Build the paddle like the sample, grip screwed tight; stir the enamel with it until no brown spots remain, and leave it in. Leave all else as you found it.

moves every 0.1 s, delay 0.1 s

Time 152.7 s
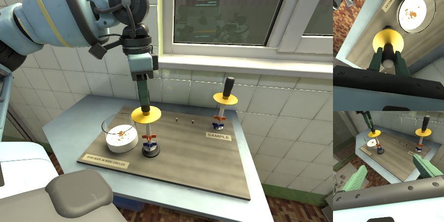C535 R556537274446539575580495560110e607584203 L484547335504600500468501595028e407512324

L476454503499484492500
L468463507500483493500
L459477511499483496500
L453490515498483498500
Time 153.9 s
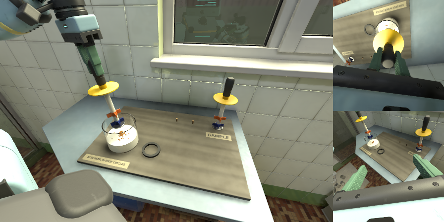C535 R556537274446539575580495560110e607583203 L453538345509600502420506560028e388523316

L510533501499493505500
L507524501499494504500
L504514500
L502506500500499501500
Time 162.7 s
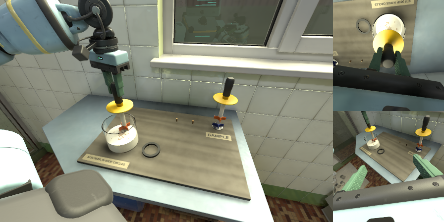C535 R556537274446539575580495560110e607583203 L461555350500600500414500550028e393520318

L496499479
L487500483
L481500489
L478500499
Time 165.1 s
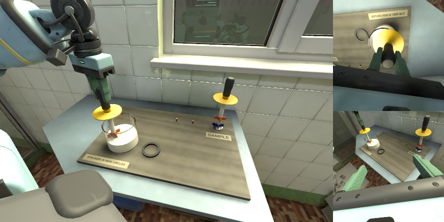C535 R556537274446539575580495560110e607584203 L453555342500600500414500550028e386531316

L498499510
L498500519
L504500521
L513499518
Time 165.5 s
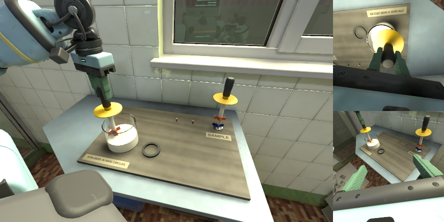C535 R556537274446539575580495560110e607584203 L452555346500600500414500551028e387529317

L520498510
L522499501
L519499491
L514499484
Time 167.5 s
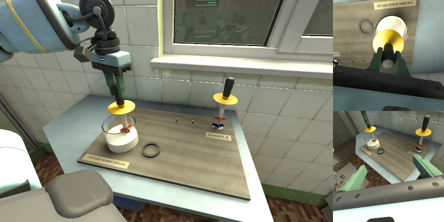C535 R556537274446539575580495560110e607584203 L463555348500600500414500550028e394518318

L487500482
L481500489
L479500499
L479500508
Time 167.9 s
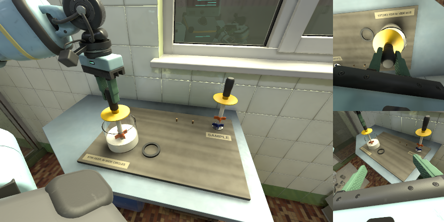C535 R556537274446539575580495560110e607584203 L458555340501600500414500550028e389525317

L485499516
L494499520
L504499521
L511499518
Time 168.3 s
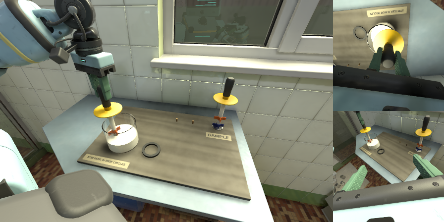C535 R556537274446539575580495560110e607584203 L452555346500600500414501550028e387529316

L509499511
hold
hold
L500499499
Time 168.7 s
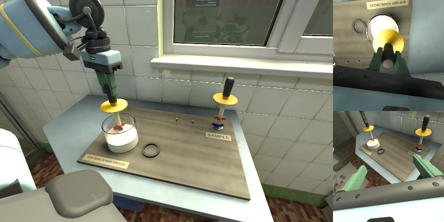C535 R556537274446539575580495560110e607584203 L455556351500600500414500550028e390524317

hold
hold
hold
hold
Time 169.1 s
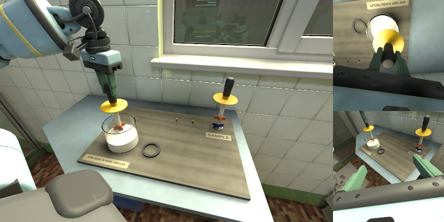C535 R556537274446539575580495560110e607584203 L455555351500600500414500550028e390524317

L500499499
hold
hold
hold
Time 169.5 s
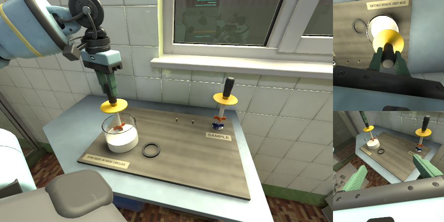C535 R556537274446539575580495560110e607584203 L455555351500600500414500550028e390524317

L509499498
L517499495
L514499489
L504500485
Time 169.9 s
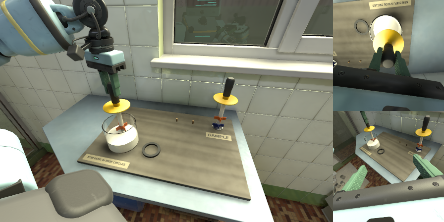C535 R556537274446539575580495560110e607584203 L459555350500600500414500550028e392521318

L495500489
L492500495
L494502499
L498504500
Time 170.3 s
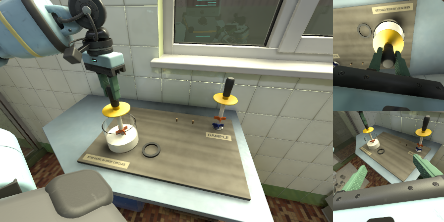C535 R556537274446539575580495560110e607584203 L458556345500600500414500550028e390524317

hold
L500500500
hold
hold
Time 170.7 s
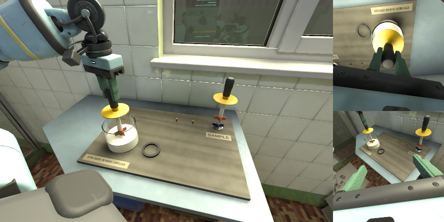C535 R556537274446539575580495560110e607584203 L458557346500600500414500550028e390524317

L500500500500500500531
hold
hold
hold
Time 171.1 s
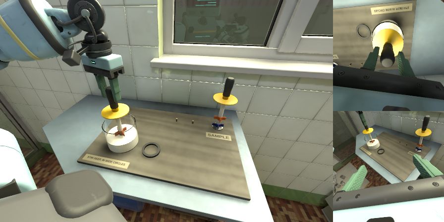C535 R556537274446539575580495560110e607584203 L458557346500600500414500550050e390524317

hold
hold
L500497500500500500540
L500491500500500500540
L500482500500500500540
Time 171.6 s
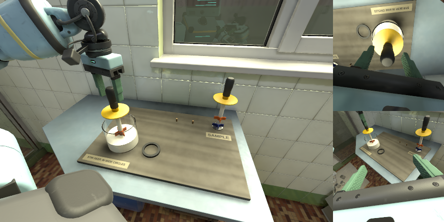C535 R556537274446539575580495560110e607584203 L458556346500600500414500550072e390524317

L500472499500500500530
L497468499
L492469499
L482477499e494493491
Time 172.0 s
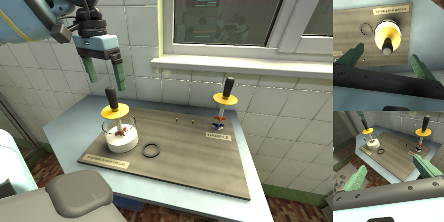C535 R556537274446539575580495560110e607584203 L457544346500600500414500550110e391518316

L469486498e485504488
L464492498e480509485
L466495498e481504482
L470497498e483499480
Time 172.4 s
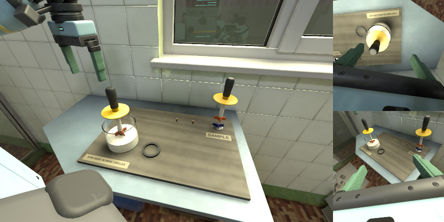C535 R556537274446539575580495560110e607584203 L444538345501600500414501550110e386518311

L477498498e487497483
L485498499e492496487
L493499500e496497493
L498500500
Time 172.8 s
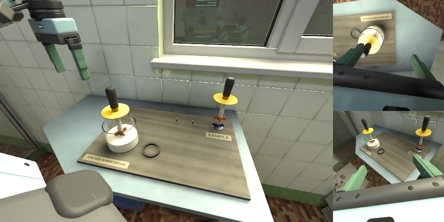C535 R556537274446539575580495560110e607583203 L435537344501600500414501550110e380517304

hold
hold
hold
hold
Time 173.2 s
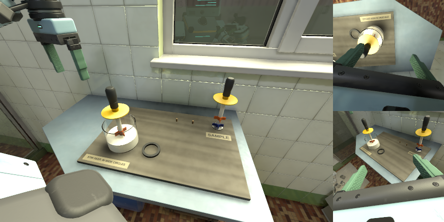C535 R556537274446539575580495560110e607584203 L435537344500600500414500550110e380517303

hold
hold
hold
hold
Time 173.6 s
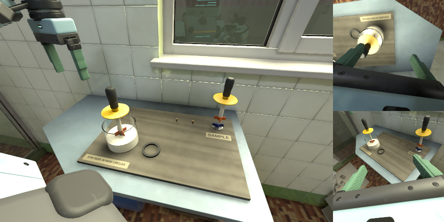C535 R556537274446539575580495560110e607584203 L435537344500600500414500550110e380517303

done
